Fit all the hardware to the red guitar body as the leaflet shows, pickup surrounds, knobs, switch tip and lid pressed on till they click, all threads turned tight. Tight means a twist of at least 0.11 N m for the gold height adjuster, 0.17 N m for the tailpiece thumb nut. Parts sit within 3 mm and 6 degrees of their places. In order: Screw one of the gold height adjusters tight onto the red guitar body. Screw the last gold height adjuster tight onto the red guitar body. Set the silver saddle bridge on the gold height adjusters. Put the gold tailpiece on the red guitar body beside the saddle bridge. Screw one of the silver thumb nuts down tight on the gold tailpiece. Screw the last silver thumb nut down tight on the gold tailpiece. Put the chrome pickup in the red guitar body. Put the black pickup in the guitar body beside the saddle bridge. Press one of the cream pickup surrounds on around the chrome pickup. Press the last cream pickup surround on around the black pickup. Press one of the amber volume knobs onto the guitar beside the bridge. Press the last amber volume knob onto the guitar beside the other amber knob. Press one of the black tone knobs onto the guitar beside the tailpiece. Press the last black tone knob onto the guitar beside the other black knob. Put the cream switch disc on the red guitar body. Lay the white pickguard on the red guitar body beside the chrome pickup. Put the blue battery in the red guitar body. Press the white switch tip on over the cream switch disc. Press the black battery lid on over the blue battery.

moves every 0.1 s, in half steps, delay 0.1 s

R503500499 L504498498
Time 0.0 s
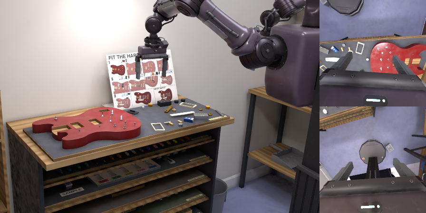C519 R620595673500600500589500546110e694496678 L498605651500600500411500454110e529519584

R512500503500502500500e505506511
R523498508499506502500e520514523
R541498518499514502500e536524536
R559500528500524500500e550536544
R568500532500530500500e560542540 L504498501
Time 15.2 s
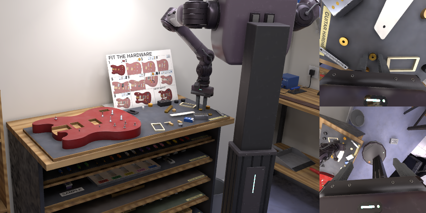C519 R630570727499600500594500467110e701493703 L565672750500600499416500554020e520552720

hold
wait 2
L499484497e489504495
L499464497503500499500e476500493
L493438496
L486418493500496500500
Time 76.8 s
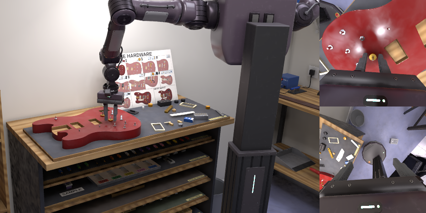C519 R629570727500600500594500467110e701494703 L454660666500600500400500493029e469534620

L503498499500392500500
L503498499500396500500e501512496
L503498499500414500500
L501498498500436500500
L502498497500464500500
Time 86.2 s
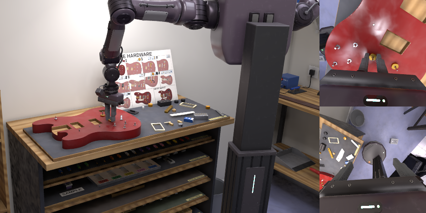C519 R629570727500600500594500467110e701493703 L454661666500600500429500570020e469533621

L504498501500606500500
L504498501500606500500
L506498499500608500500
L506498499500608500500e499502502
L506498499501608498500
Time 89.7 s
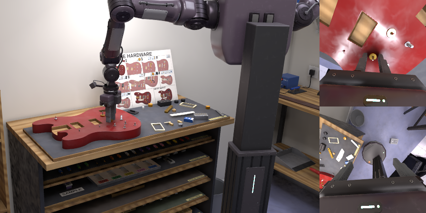C519 R629570727500600500594500467110e701493703 L454661667501600500522500598030e468532622

L502500497500392500500
L503498499500392500500
L503496499500394500500
L501498498499394502500
L501498498499392502500e501512496
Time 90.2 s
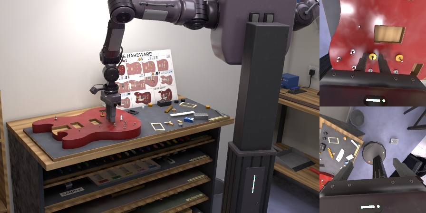C519 R629570727500600500594500467110e701493703 L454661667500600500428500569030e469532622

L501498498500394500500
L501498498500394500500
L502498497500392500500
L503498499500392500500
L503498499500394500500
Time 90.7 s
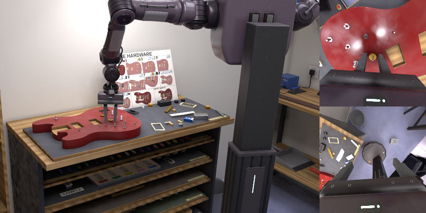C519 R629570727500600500594500467110e701493703 L454661666500600500403500474030e469534620

L503498499500394500500e502510489
L502498497500394500500
L501498498500396500500
L502498497500414500500
L502498501502436501500
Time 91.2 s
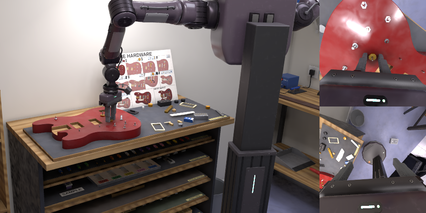C519 R629570727500600500594500467110e701493703 L454661666500600500465500406030e470536619

L503498499500466500500
L504498498500490500500
hold
L501500498500500500470
L501498498
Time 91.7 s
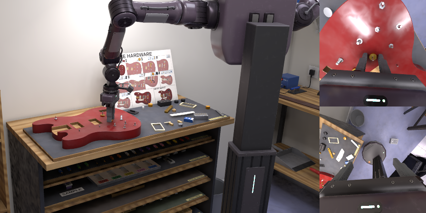C519 R629570727500600500594500467110e701493703 L454661666500600500480500402030e470536619

hold
hold
hold
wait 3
L503498499500546500500
L503500499500590500500
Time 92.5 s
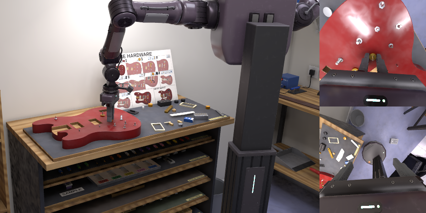C519 R629570727500600500594500467110e701493703 L454661666500600500476500403019e470535619

L503500499500606500500e498498503
L503498499500606500500
L503498499500606500500
L503500499500608500500
L503498499500608500500
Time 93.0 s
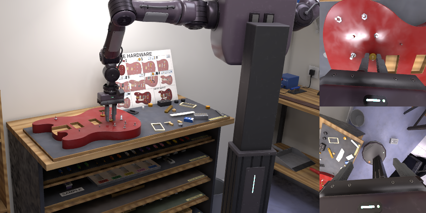C519 R629570727500600500594500467110e701494703 L454661666500600500405500469019e469534620

L503498499501606498500
L503498499501606498500e499500502
L503498499500608500500
L503498499500608500500
L503498499502606501500
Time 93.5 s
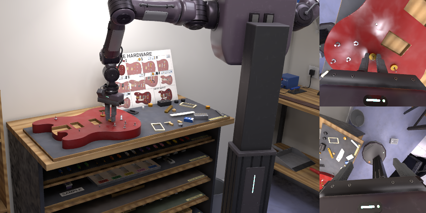C519 R629570727500600500594500467110e701494703 L454661666500600500424500565019e469533622

L503498499500606500500
L503498499500608500500
L503500499501608498500
L503500499501606498500e499502502
L503498499502606501500
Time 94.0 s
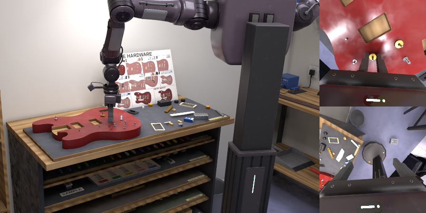C519 R629570727500600500594500467110e701494703 L454661666501600500516500599019e468532623

L503498499502608501500
L503498499501608498500
L503498499500606500500
L503498499500606500500
L503498499501608498500
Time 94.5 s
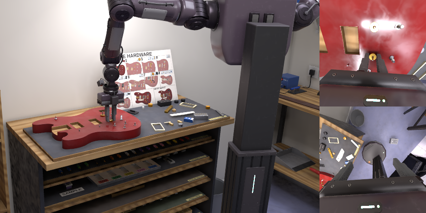C519 R629570727500600500594500467110e701494703 L454661666500600499592500538019e468530625

L503498499501608498500e499504502
L503498499500604500500
L503498499500588500500
L502498497500566500500
L502498497500536500500
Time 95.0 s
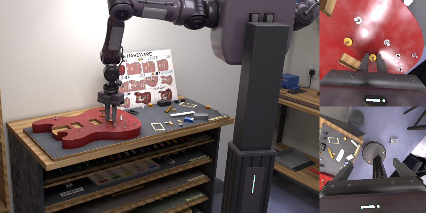C519 R629570727500600500594500467110e701493703 L454661667500600499584500446020e468530625

L502498497500514500500
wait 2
L501498498500500500500
hold
L501498498500500500510
L501498498500500500508
hold
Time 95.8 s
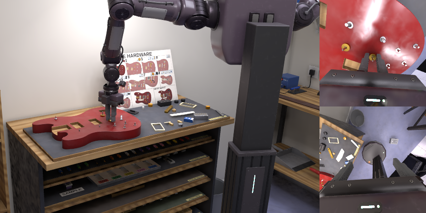C519 R629570727500600500594500467110e701493703 L454661667500600500581500441020e468530625

hold
hold
hold
hold
hold
L504480498
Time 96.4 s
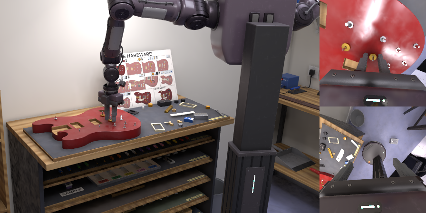C519 R629570727500600500594500467110e701493703 L454661667500600499581500441028e468530625

L507462500502500501500
L533454515502498501500
L565456532500494500500
L590472546500488500500
L606490555500482500500
